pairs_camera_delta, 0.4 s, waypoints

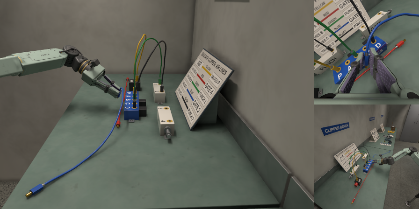R -171 -58 1068, 80 59 2, -46 64 -61, 14. Base. Camera 452, 2 -93 -38

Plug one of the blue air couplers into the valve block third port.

position x=+39 y=-9 z=-15 rotation rx=-17.1 ry=-8.2 rz=-21.8 grip=-14 | base forward=+0 left=+0 turn_left=+0.0
